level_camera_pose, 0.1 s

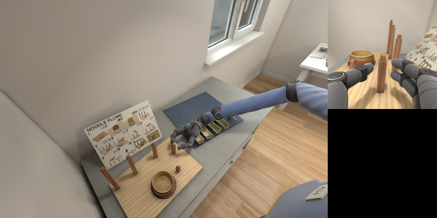R 29 786 503, -77 9 -64, -64 -1 77, 38, tips 0 -31 176, 15 30 178, -15 30 178. Base. Camera 1678, -5 69 72, 100 7 0
R507697376423509436436499577038t500500500i500500500m500500500 B500500500

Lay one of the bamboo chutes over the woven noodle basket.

R512691380423510436436497577038
